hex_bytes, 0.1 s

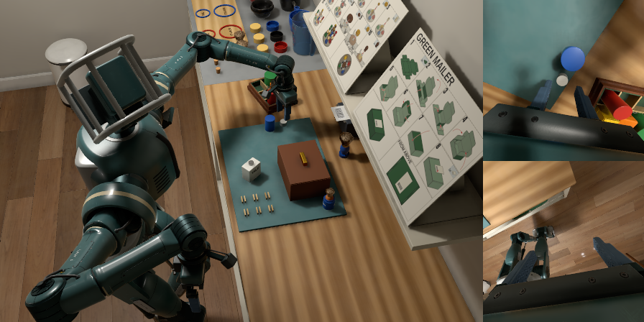R -144 1123 665, 0 100 0, -4 0 -100, 110. L 104 1328 1492, 0 100 0, -45 0 89, 44. Base. Camera 2242, -3 73 69, 100 4 0

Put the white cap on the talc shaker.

8008008008008008000008067FB8267FF80C80898B800800800
